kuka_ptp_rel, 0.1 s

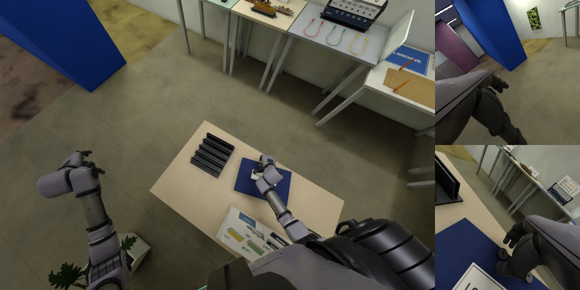R joints -21 6 84 -28 -37 56, 319 -366 843, -1 -1 -100, 83 -56 0, 38, tips 15 21 124, 23 74 125, 5 73 125, -11 40 66, -27 38 59. L joints 15 23 96 10 -68 27, 575 432 1112, 14 -6 -99, -92 -39 -10, 96, tips 15 12 123, 26 -105 124, 5 -106 125, -16 -106 122, -40 -102 103. Torso joints 679. Base. Camera 212 -21 1766, 34 -14 -93, -37 -93 0

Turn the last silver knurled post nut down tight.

R: PTP_REL {A1 -0.45, A2 2.14, A3 1.66, A4 11.01, A5 1.39, A6 -14.60}
